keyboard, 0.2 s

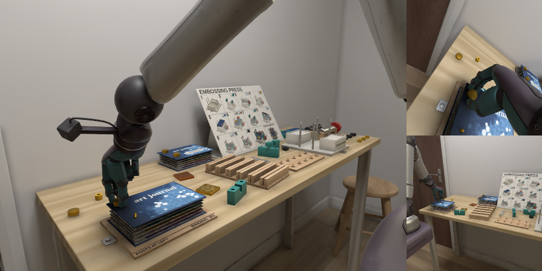R -181 235 495, 0 100 0, -59 0 81, 18, tips 14 31 124, 24 63 125, 7 64 125, -10 43 56, -22 42 51. Base. Camera 298, -1 21 98, 100 3 0

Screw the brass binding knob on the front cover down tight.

> r1 e12 x15
